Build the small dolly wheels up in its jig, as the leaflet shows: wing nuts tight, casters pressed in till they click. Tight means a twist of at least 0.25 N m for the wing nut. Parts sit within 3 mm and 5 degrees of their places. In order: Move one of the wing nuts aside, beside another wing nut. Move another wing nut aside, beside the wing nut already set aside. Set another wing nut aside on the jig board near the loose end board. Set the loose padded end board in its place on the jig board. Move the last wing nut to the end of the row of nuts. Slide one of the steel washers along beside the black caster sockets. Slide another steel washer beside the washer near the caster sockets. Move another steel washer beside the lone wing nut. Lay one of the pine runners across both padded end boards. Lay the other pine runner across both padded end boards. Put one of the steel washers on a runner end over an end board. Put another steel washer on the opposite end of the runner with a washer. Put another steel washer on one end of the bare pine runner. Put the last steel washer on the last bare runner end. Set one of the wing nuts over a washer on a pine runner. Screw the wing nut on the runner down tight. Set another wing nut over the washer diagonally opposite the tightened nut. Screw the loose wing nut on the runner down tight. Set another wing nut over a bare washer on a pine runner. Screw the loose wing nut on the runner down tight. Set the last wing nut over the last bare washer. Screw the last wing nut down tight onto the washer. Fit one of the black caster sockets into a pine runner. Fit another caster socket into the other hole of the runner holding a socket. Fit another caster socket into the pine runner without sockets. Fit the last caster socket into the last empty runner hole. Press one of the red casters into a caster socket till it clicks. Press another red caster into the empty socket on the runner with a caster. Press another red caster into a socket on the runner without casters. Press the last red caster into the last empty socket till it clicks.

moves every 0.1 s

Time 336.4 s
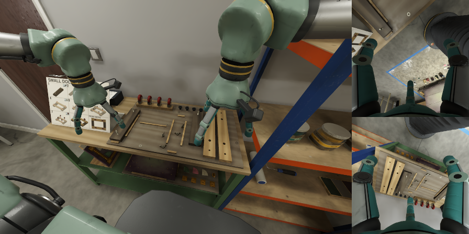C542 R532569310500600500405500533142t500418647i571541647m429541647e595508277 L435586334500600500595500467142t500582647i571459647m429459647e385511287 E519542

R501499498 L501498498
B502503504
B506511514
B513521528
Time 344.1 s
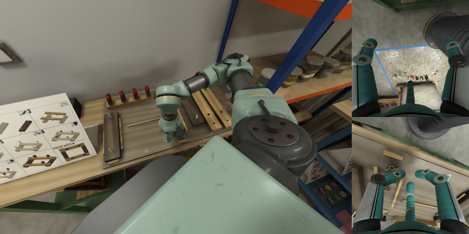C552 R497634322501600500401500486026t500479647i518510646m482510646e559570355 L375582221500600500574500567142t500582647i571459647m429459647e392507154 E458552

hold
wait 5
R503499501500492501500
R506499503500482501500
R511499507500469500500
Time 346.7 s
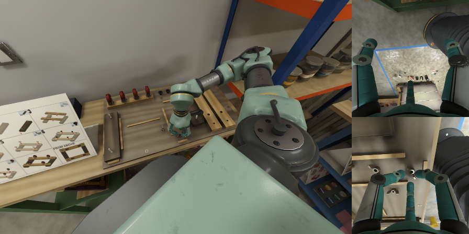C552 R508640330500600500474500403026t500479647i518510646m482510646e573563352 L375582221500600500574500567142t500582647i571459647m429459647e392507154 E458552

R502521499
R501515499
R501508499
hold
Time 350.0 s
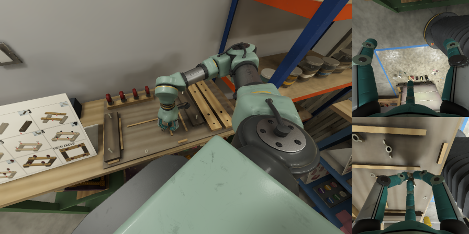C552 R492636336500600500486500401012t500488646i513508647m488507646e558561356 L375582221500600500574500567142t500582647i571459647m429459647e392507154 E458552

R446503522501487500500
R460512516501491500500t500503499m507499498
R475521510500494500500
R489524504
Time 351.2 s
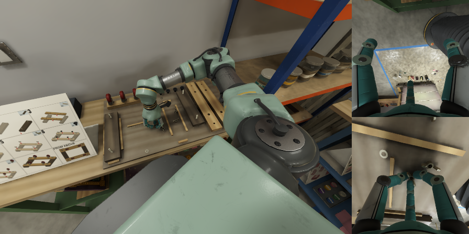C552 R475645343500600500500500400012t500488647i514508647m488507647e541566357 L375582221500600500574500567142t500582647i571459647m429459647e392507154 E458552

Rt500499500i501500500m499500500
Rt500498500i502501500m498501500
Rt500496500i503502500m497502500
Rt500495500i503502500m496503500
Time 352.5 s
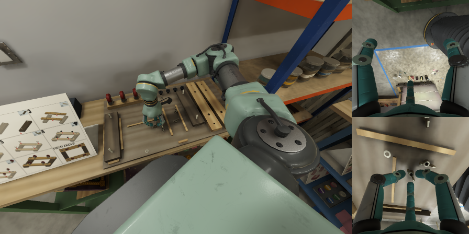C552 R477638344499600500496500400027t500479647i519510646m482511647e545562358 L375582221500600500574500567142t500582647i571459647m429459647e392507153 E458552

R557480515500523500500
R564491518500526500500
R558500516500524500500
R544502512500518500500
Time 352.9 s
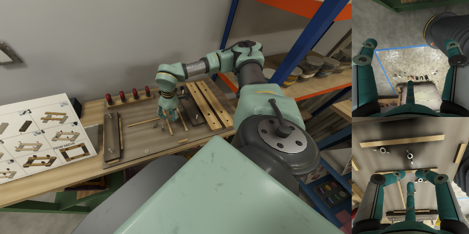C552 R497633350499600500468500405027t500479647i519510646m482511647e566560354 L375582221500600500574500567142t500582647i571459647m429459647e392507154 E458552

R524501507500510500500
R510500502
R502499500500501499500
hold
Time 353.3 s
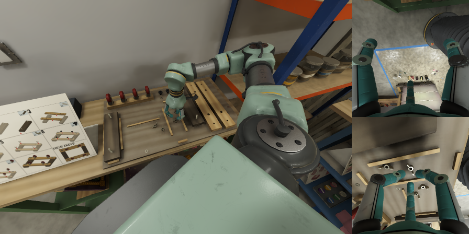C552 R503634352499600500459500409027t500479647i519510646m482511647e572560352 L375582221500600500574500567142t500582647i571459647m429459647e392507154 E458552

hold
R501507499500501500500
R500516499500502500500
R500524499
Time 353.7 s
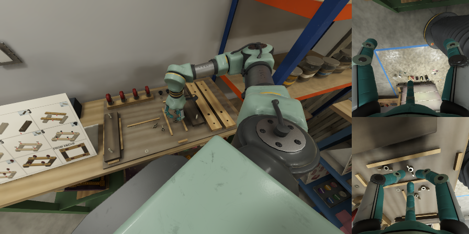C552 R503636352500600500458500409027t500479647i519510646m482511647e572561352 L375582221500600500574500567142t500582647i571459647m429459647e392507154 E458552

R500526500
R500522499500501500500e495508501
R501516499e495505501
hold
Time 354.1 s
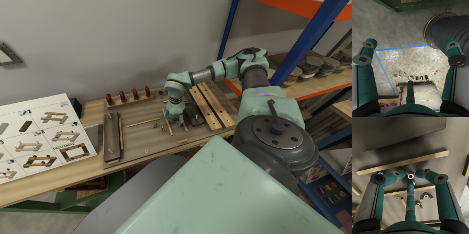C552 R503645352500600500457500410027t500479647i519511646m482511647e570564352 L375582221500600500574500567142t500582647i571459647m429459647e392507154 E458552

R501503499
hold
Rt500504500i497498500m504498500
Rt500505500i496498500m505497500
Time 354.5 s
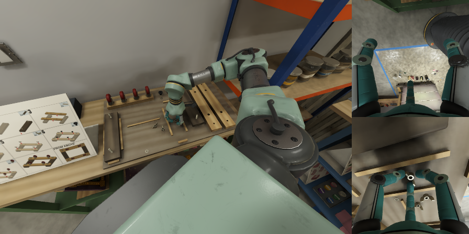C552 R503646352500600500457500410025t500480647i518510646m482510647e570564353 L375582221500600500574500567142t500582647i571459647m429459647e392507154 E458552

Rt500505500i496498500
Rt500505500i496498500m505497499
Rt500505500i496498500m506497499
Rt500500499i499500500m505497500
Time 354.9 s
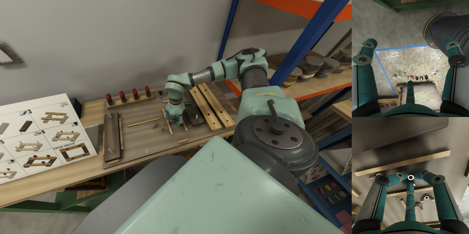C552 R503646352500600500457500410015t500486647i514509647m487508647e570564352 L375582221500600500574500567142t500582647i571459647m429459647e392507154 E458552

Rt500499500i501500500m504497500
Rt500502499i498498499m501499499
Rt500507498i493495497m505497497
hold
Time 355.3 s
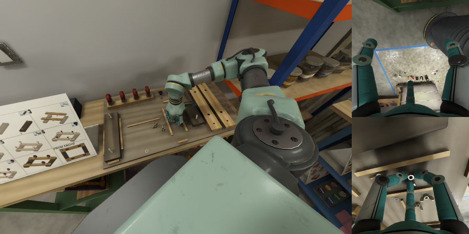C552 R503646352500600500457500410013t500486646i514509647m489506646e570564353 L375582221500600500574500567142t500582647i571459647m429459647e392507154 E458552

Rt500505498m505497497
hold
hold
R501497500
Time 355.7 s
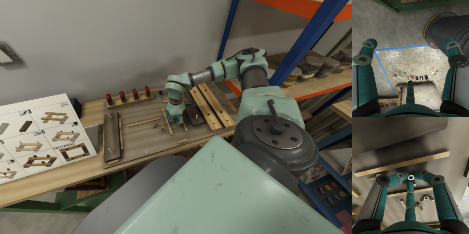C552 R503646352500600500457500410012t500487646i514509647m489506646e570564353 L375582221500600500574500567142t500582647i571459647m429459647e392507154 E458552

R501494500
R501494500i495496497m503498498
Rt500503499i495496498m503499499
hold
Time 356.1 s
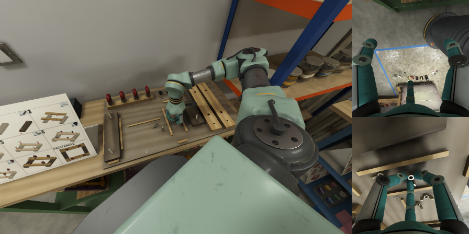C552 R503644352500600500457500410012t500487647i513509647m489506646e570564352 L375582221500600500574500567142t500582647i571459647m429459647e392507154 E458552

hold
hold
R497489499
R492479497
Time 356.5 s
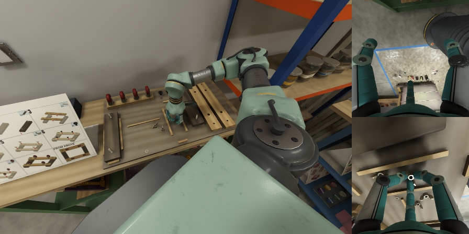C552 R503644352500600500457500410012t500486647i513508647m489506646e570564352 L375582221500600500574500567142t500582647i571459647m429459647e392507154 E458552

R477472492
R462473487
R447480482
R438489480
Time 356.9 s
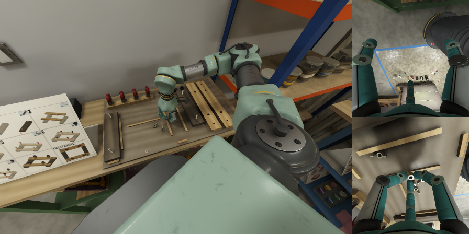C552 R491635348500600500457500410012t500486647i513508647m489506646e560561356 L375582221500600500574500567142t500582647i571459647m429459647e391507154 E458552

R435499479e429505508
R438508480
R452517484
R468524489
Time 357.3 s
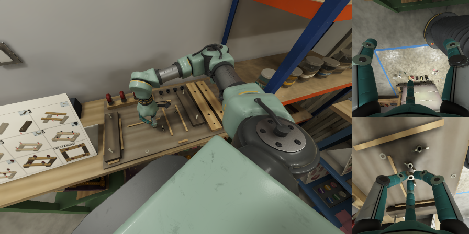C552 R470637342501600500457500410012t500486647i513508647m489506646e538564357 L375582221500600500574500567142t500582647i571459647m429459647e392507154 E458552

R485524494
R495521498
R501512500
hold
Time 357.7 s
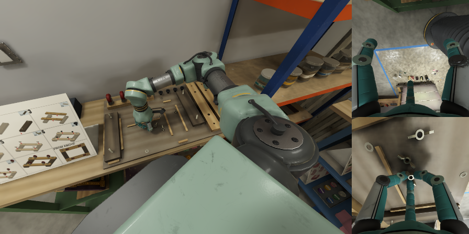C552 R466644340500600500457500410012t500486647i513508647m489506646e532569356 L375582220500600500574500567142t500582647i571459647m429459647e392507154 E458552

hold
hold
R501499499i496497498m502499499
Rt500501499i499499499m501500499
Rt500499500i501500500m499500500
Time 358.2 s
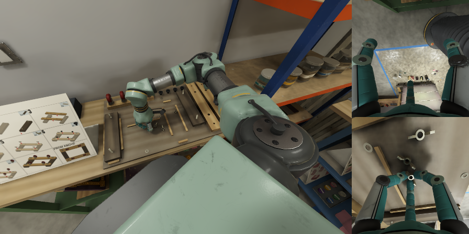C552 R466645340500600500457500410013t500486647i514509647m489506646e533570356 L375582221500600500574500567142t500582647i571459647m429459647e392507154 E458552

Rt500498500i502501500m498501500
Rt500496500i503502500m497502500
Rt500495500i504502500m496503500
Rt500495500m495503500
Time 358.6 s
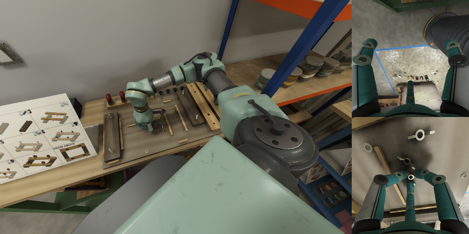C552 R466645340500600500457500410020t500482647i517510647m486508646e533570356 L375582221500600500574500567142t500582647i571459647m429459647e392507154 E458552

Ri502501499
Ri500500499
hold
R501497500t500496500i503501500m496502500
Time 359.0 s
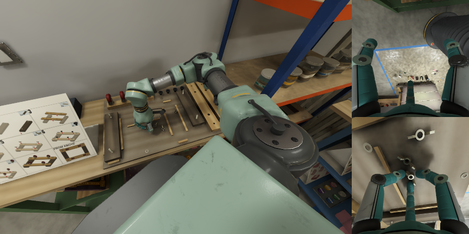C552 R466645340500600500457500410026t500479647i518511646m482510646e533570356 L375582221500600500574500567142t500582647i571459647m429459647e392507154 E458552

R503487501t500488500i510506500m489506500
R507476504t500485500i514507500m486508500
R519470515i511506500
R533473527500501500500
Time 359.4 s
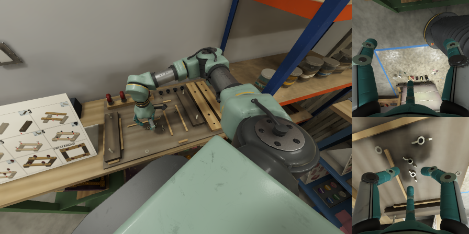C552 R468639342500600500457500410053t500465647i530517647m470517646e536566357 L375582221500600500574500567142t500582647i571459647m429459647e392507154 E458552

R548480539
R557488546500502500500t500499500
R559492548
R556495545
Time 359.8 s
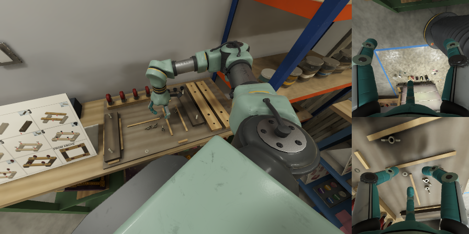C552 R488634359500600500455500411058t500463647i532518647m468518646e555561357 L375582220500600500574500567142t500582647i571459647m429459647e392507153 E458552

R545495536500501500500
R533496526
R519497515
hold
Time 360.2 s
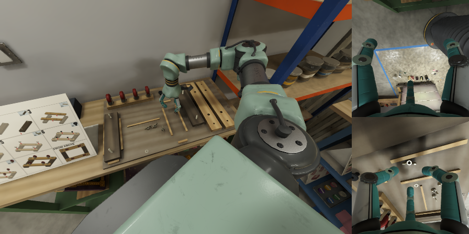C552 R498633368500600500455500411058t500463647i532518647m468518646e566559354 L375582221500600500574500567142t500582647i571459647m429459647e392507154 E458552

hold
hold
hold
R500511500e496503501
R500522500e494509501
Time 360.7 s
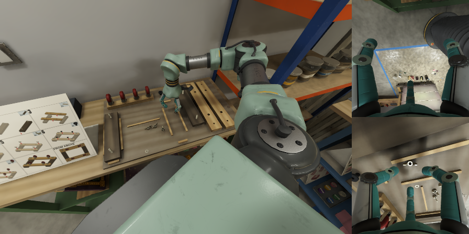C552 R499635368500600500455500411058t500463647i532518647m468518646e567559354 L375582221500600500574500567142t500582647i571459647m429459647e392507154 E458552

R500528500e494511501
R500524499e494510501
R500514499
R501506499
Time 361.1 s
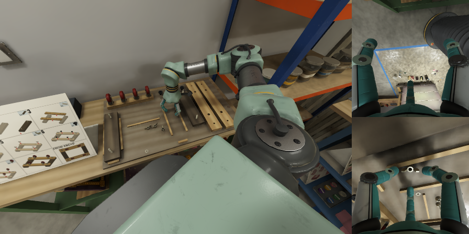C552 R499642368500600500455500411058t500463647i532518647m468518646e565562354 L375582221500600500574500567142t500582647i571459647m429459647e392507153 E458552

hold
Rt500505500i496498500m503498500
Rt500512500i490494500m510494500
Rt500504499i495497499m504497499
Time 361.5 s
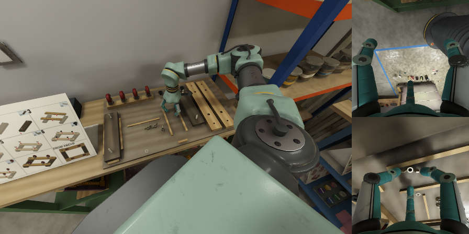C552 R499643368500600500455500411045t500470647i527515647m473515647e565562354 L375582221500600500574500567142t500582647i571459647m429459647e392507154 E458552

Rt500503500i498499500m502499500
Rt500501500i499499500m501499500
Rt500506499i495497499m505498499
Rt500506498i493496498m506497498
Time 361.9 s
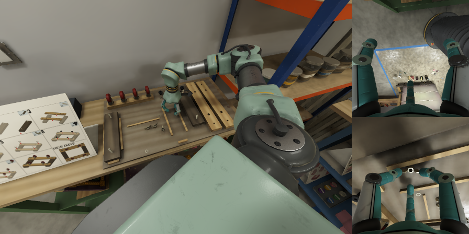C552 R499643368500600500455500411043t500471647i526516647m475514646e565562354 L375582221500600500574500567142t500582647i571459647m429459647e392507154 E458552

hold
R501498499t500505499i495495498
R501495499i495494498
R501493499m501499500
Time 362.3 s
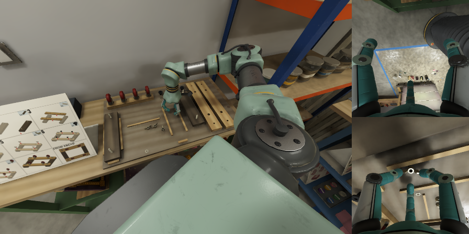C552 R499642368500600500455500411038t500472647i524516646m479512644e565562354 L375582221500600500574500567142t500582647i571459647m429459647e392507154 E458552

hold
R500496499
Ri496493498
hold
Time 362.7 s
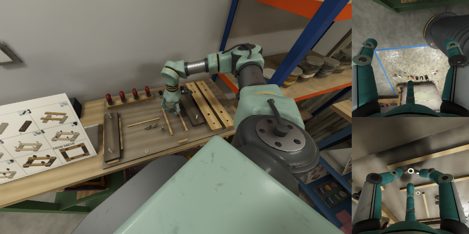C552 R499641368500600500455500411037t500472647i524516646m480511644e565562354 L375582221500600500574500567142t500582647i571459647m429459647e392507154 E458552

hold
R503488497500502500500
R508477492500505500500
R519468479500514500500
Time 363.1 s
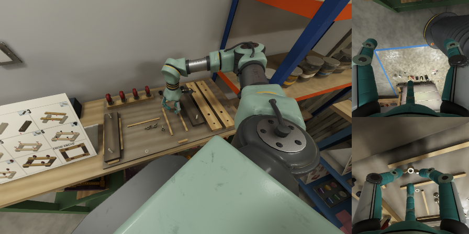C552 R500637367500600500451500413037t500472647i524516646m480511644e567560354 L375582221500600500574500567142t500582647i571459647m429459647e392507153 E458552

R532469464500523500500
R543476452500532500500
R549486445500537500500
R551499443500539500500
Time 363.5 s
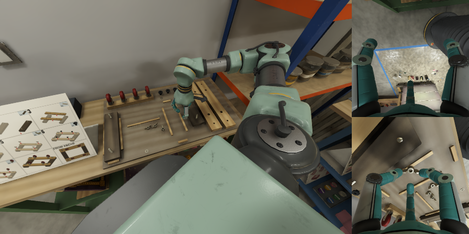C552 R514629351500600501422500437037t500472647i524516646m480511644e582558348 L375582221500600500574500567142t500582647i571459647m429459647e392507154 E458552

R548509445499538500500
R538522456499530500500
R526530469499521500500
R513530484500511500500
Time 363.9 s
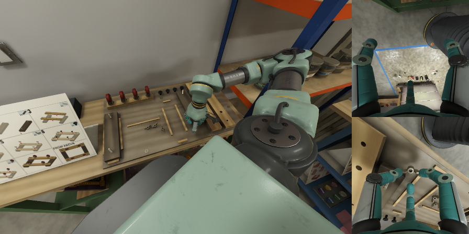C552 R527637336500600500406500467037t500472647i524516646m480511644e594559340 L375581221500600500574500567142t500582647i571459647m429459647e391507154 E458552

R506525493
R501514498500501500500
Rt500505498i497493498
hold
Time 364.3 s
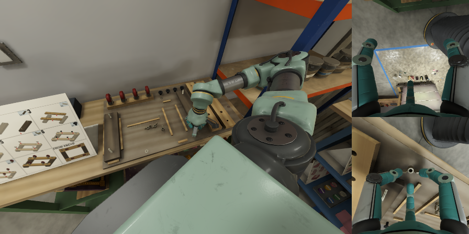C552 R528643335500600500405500469037t500472647i525515646m480511644e594561340 L375582221500600500574500567142t500582647i571459647m429459647e392507154 E458552

hold
hold
Rt500504499i497495499
Rt500501500i499498500
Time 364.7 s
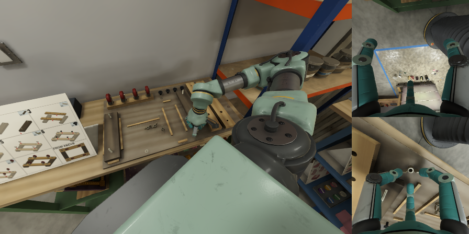C552 R527642335500600500405500469038t500472647i526515647m480511644e594561340 L375582221500600500574500567142t500582647i571459647m429459647e392507154 E458552

Rt500499500i501500500m499500500
Rt500498500i502501500m498501500
Rt500497499i503502499m497502500
Rt500496500i503502500m496503501
Rt500493500i505503500m492505501
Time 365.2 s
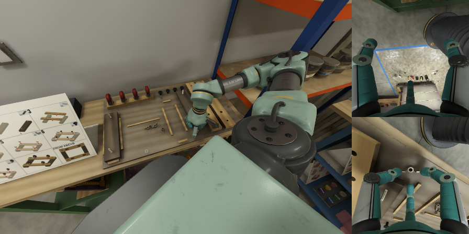C552 R527642335500600500405500469045t500468646i529517646m477513645e594561340 L375582221500600500574500567142t500582647i571459647m429459647e392507154 E458552

Ri503502500m492505501
Ri502501500m493504501
Rt500499500
R501497500t500496500i504502500m495503501
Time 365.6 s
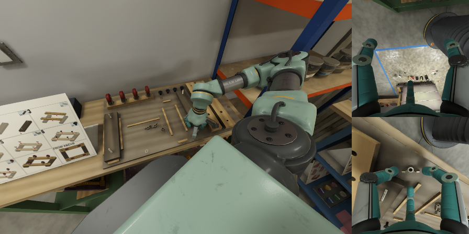C552 R527642335500600500405500469057t500463647i532519647m469518646e594561340 L375582221500600500574500567142t500582647i571459647m429459647e392507154 E458552

R500488504t500488500i511506500m488507501
R497477512t500480500i517510500m482510501
R492472532t500478500i519511500m480511500
R487474553e487491510
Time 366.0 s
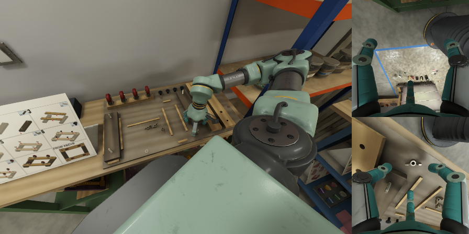C552 R526637340500600500405500469094t500444647i547527647m453527647e594559340 L375582221500600500574500567142t500582647i571459647m429459647e391507154 E458552

R483481569
R481486576
R482491576m499501500
R484493572i501500500
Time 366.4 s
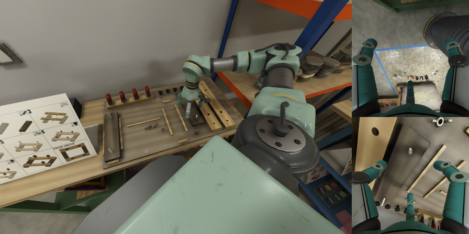C552 R520632365500600499405500469109t500437647i554531647m446531647e586558345 L375582221500600500574500567142t500582647i571459647m429459647e392507154 E458552

R487495558501499500500
R490496542
R495497523
hold
